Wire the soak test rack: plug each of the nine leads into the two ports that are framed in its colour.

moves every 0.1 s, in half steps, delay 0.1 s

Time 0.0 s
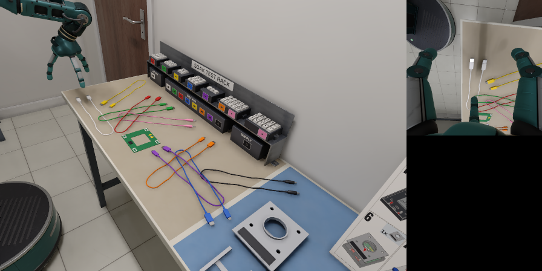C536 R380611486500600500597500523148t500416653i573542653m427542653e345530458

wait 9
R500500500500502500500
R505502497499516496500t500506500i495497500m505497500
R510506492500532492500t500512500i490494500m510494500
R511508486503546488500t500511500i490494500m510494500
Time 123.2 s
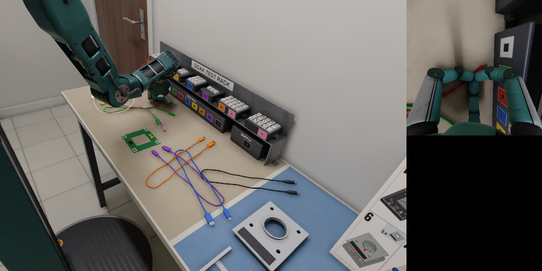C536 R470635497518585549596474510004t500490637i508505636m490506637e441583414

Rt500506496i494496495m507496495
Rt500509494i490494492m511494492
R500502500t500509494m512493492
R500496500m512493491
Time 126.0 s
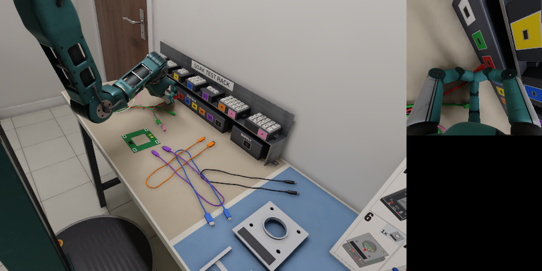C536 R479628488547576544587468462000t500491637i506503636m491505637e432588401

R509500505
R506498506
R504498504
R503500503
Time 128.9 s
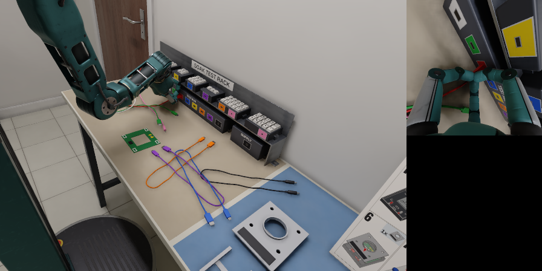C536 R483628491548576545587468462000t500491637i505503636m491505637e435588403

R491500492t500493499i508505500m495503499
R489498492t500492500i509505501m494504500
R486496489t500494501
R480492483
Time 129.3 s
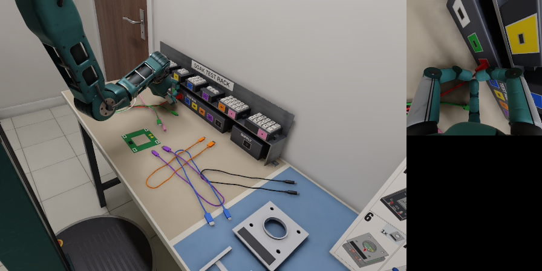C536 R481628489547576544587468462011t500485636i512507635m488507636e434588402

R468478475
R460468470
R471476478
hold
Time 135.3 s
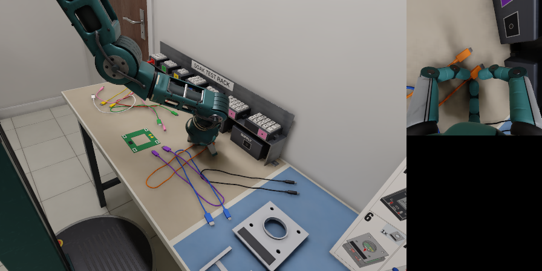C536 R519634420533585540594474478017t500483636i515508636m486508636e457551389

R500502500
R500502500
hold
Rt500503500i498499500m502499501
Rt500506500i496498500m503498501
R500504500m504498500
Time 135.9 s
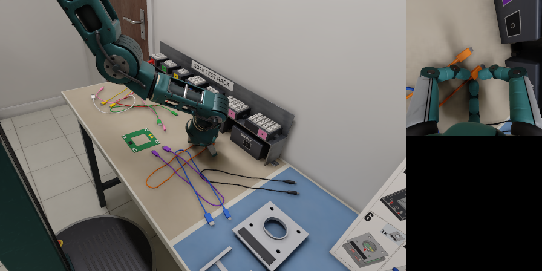C536 R519635420533585540594474478016t500483636i514508636m486508636e458551389

Rt500505500i496498500m504497500
Rt500505500i496498500m504498500
Rt500505500i496498500m504498500
Rt500505500i496498500m504497500
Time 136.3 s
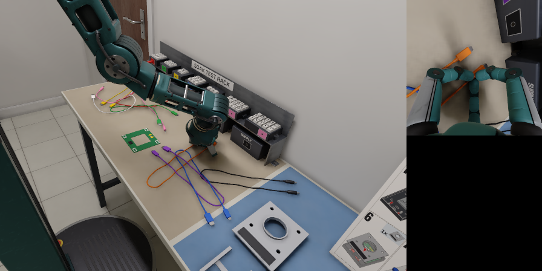C536 R519635420534585540594473478005t500490637i510506636m490506637e458551389

Rt500502498i498499499m503498498
Rt500506495i494496495m508496494
Rt500509493i490494492m512493491
R497502503t500510493m513493490
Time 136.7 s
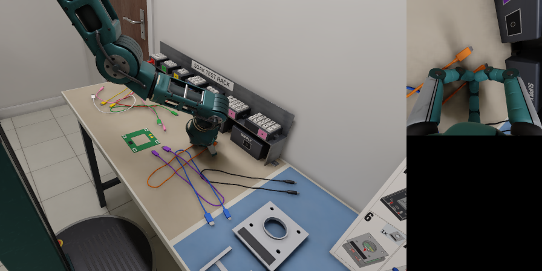C536 R519635420534585540594473478001t500492637i507504636m491505637e458551389

R497494503
R499486501
R500478500t500509494i492496494m511494492
R500476500t500508495i494496495m509495493
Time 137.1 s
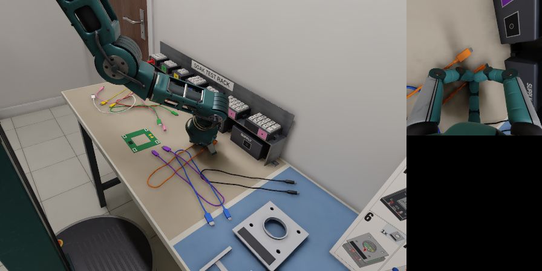C536 R519633420533585540594474478001t500492637i506504636m491505637e457551389

R500480500
R500486500
R500492500
hold
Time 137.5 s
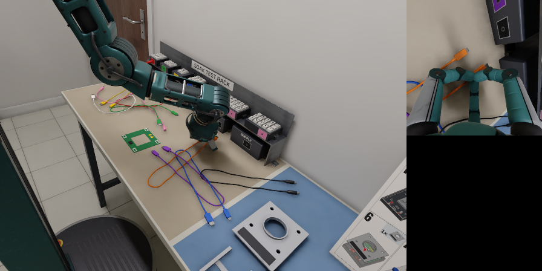C536 R519629420533585540594474478001t500492638i506504636m491505638e455552389

hold
R490482516501502499500
R481466534503504497500
R466466556503506494500
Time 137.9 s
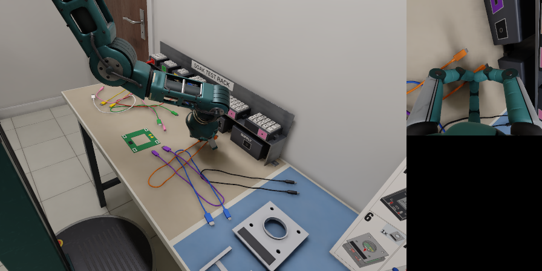C536 R518627421534585540594474477001t500492638i506504636m491505638e453553389

R456472572504508493500
R451484580506508494500m510494492
R451496583506508494500m509495493
R451504583507510493500t500508494i493496494m510494492
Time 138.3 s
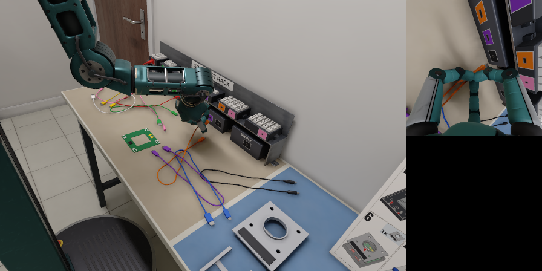C536 R510621436539583540591470472001t500492638i506504636m491505638e441556391

R455512582507510493500t500509493i492495493m511493491
R469528567506506494500t500510493i491495492m512493490
R487540551504504496500
R504532537
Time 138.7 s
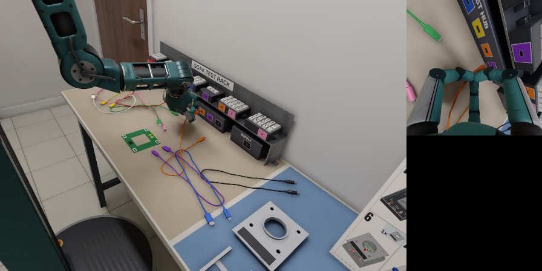C536 R501624453546579540587467464000t500492638i506504636m491505638e434557392

R516516527
R513506512t500509494i492496494m511494492
Rt500508495i494496495m509495493
R499500499
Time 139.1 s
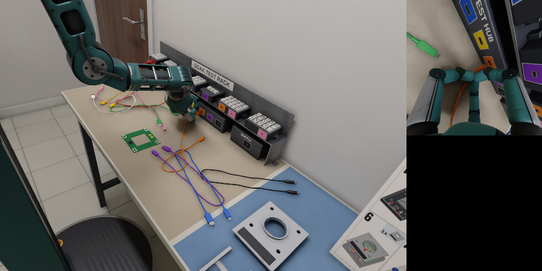C536 R503629459547578541587467463000t500492638i506504636m491505638e438556395

hold
R500500500
R503500503
R507500504501502501500
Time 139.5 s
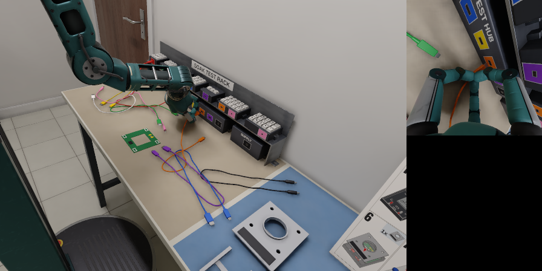C536 R503629458547578541587467463001t500492638i506504636m491505638e438556395

R507500504
R507500504
R506500506
R506500506
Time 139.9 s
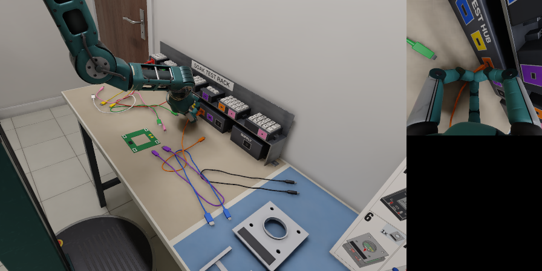C536 R504629459547578541587467462001t500492638i506504636m491505638e439556396

Rt500506495i495497496m508495494
Rt500507495i494497495m509495493
Rt500508494i493496494m510494492
Rt500509494i492495494m511494492
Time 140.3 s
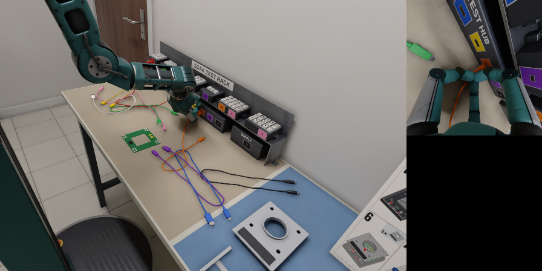C536 R505629460547578541587467462001t500492638i506504636m491505638e440556397

R503500503t500510493i491495492m512493490
R506500506
R511498508
R514496511
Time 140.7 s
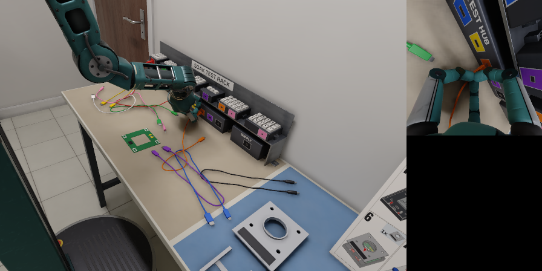C536 R505629460547578541587468462000t500492638i506504636m491505638e441556397

R517496514
R522496515
R523496517
R524498518
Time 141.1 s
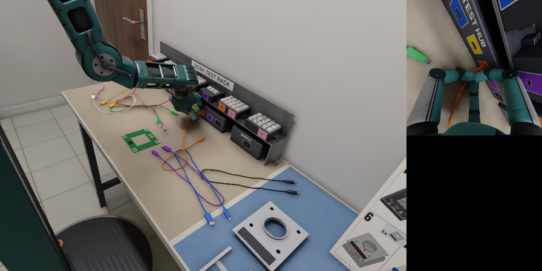C536 R506629461546579540587468463000t500492637i506504636m491505637e443555398

R527498521
R527496521
R526498519
R519500512
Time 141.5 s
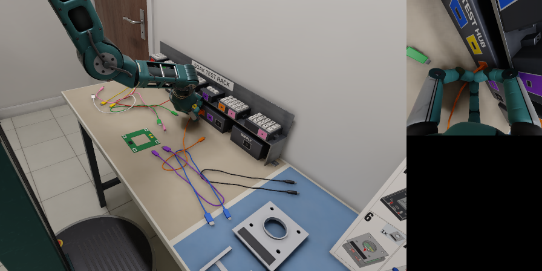C536 R506629461546579540587468463001t500492637i506504635m491505637e444555399

R509500505
R503502500
R499502499
R497502497
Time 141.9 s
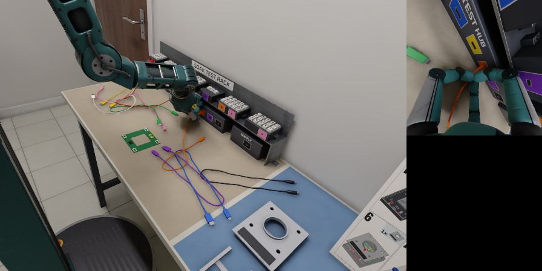C536 R506629461547578541587467462001t500492637i506504635m491505637e442555398

hold
Rt500508495i494496495m509495493
Ri493496495m510494493
hold
R497502497t500504496i496498496m506496494
R496502496t500497498i503502499m500500497
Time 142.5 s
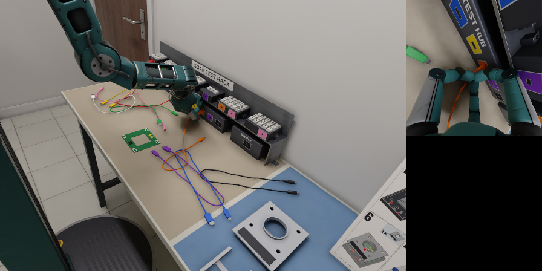C536 R506629461547578541587467462000t500492637i506504636m491505638e441555398

R493502493t500492499i508504501m495503499
R489500492t500491500m493504500
R486496489
R480490483t500498500m498501500
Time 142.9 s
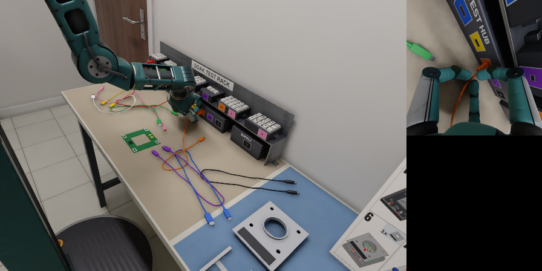C536 R504629460547578541587467462014t500484636i513507636m487508636e440556397

R468478475i501501500
R460468470
R471476478
hold
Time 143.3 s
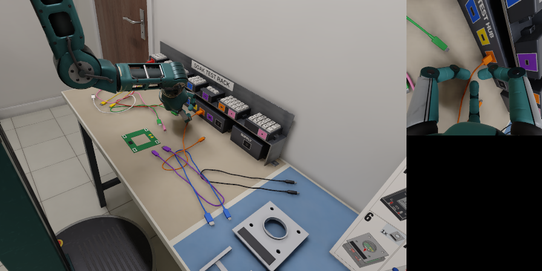C536 R497624454547578541587467462017t500483636i514508637m486508636e431558391

hold
hold
hold
hold
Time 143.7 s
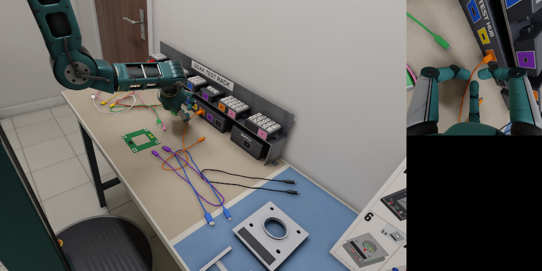C536 R497624454547578541587467462017t500483636i514508637m486508636e430558390

R505492477497498503500
R512486450494494506500
R518490426493492507500
R524496412492492509500
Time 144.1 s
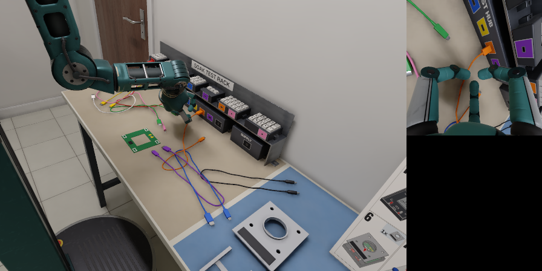C536 R498622447544580540589469466017t500483636i514508637m486508636e430558390

R525498408490490510500
R524502409490490510500
R520516422492492509500
R516528437493494507500
